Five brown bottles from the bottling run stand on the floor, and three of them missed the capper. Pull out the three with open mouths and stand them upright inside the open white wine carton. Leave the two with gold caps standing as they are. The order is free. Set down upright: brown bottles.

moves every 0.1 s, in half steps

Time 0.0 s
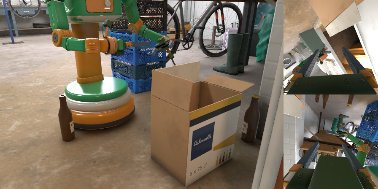C521 R500529488576508565435512575080e417520482 L522540508481507402588458480080e491513582

R497500500500500500482 L500500500500500500482
R492504504496496499500 L506504489504502498500
R483510509490492497500 L513510472511506496500
R471516515482484497500 L522516454519512492500
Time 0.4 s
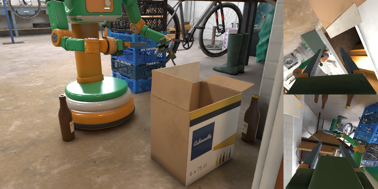C521 R497530489573510567432516572062e416520482 L524541504478512403587457475062e494513581

R459524521477478497500 L532516441525514487500
R453530525472474497500 L538510433528514483500
R448532526471474495500 L539502432530514480500
R446532524472472494500 L540494435531512479500
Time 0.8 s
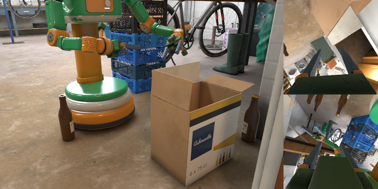C521 R488536494561522576422530554062e412520480 L532543490469534411578455456062e508512574

R445534523472470494500 L540488437531510479500
R443536522472470494500 L536482442531508479500
R444534520474470495500 L532480449533506480500
R444534520475470493500 L525482454533504480500
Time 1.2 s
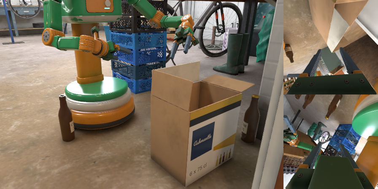C521 R478543498548533581415541533062e408520479 L538541480469555422569456442062e522505564

R442534516473468492500 L518484456535502481500
R442534514474468491500 L510486457535502481500
R443534512476468492500 L504490458533502483500
R444532510476468492500 L499494459533500483500
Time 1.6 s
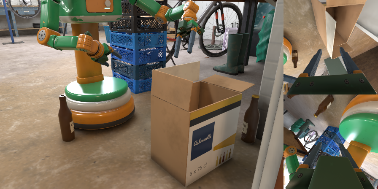C521 R466550501532546583414550506062e404519478 L541539471475576440562464430062e528499550

R444530510477468490500 L495494461535500484500
R444530508477468490500 L490494460535500481500
R445530503479468491500e478490486 L486496459535498481500
R446528502479468491500e477486480 L483500462530496480500
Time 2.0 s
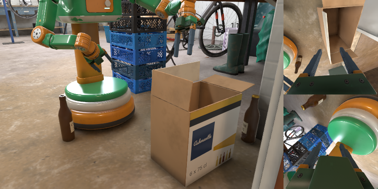C521 R453557502516558580420555476062e399518476 L539538462487592464558477422062e528493532

R447528500480466490500 L484502468526496482500
R447526497480466490500 L484504475521498486500
R449524494480466490500 L486506482517498488500
R452524491480466490500 L491504488
